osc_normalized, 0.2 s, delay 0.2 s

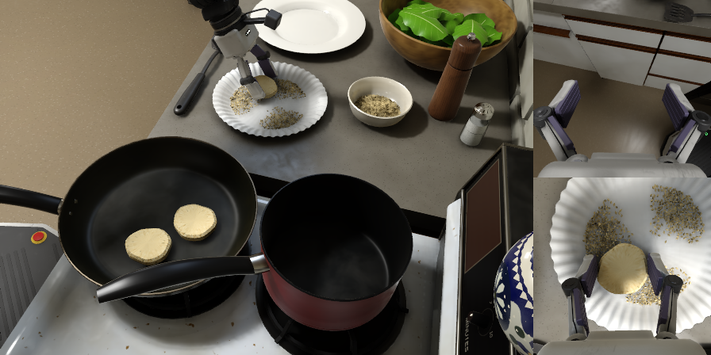R 761 -241 30, 33 -39 -86, -76 -65 0, 60. L 593 297 221, 69 -38 -62, -54 -84 -8, 96. Camera 382 -922 647, 32 56 -76, 88 -48 2

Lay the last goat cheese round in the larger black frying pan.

[-0.106, -0.069, 0.162, 0.000, 0.000, 0.000, -0.21, 0.003, -0.001, -0.001, 0.000, 0.000, 0.000, -1.00]
